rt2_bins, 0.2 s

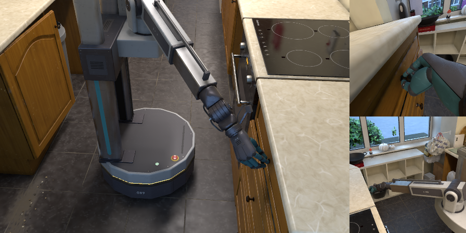R 544 -657 60, 76 0 -65, -1 -100 -1, 11, tips 17 35 121, 21 58 122, 4 64 123, -12 58 119, -28 60 108. Camera 287 -1462 893, -6 77 -63, 100 7 0

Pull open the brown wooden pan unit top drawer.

0 123 128 128 128 128 128 255 128 132 126 128 126 127 128 127 128 128 128 128 128 128 128
